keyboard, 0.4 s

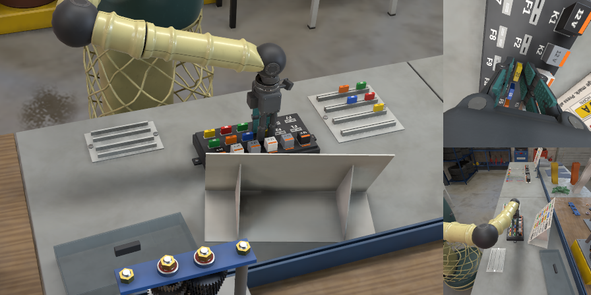R 145 1271 1527, 0 100 1, 31 0 -95, 24. Base. Camera 1336, 2 66 75, 100 -2 0

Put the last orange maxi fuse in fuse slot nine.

> d15 r31 w13
